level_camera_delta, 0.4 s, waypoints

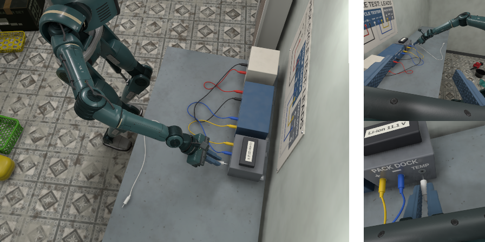R 117 1170 472, 76 63 -18, -23 0 -97, 11. L -12 860 1203, 4 22 -98, -98 20 0, 110. Base. Camera 2043, -1 88 48, 100 1 0

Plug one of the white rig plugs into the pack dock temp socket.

R511499498500500501489 L500500500 B500500500
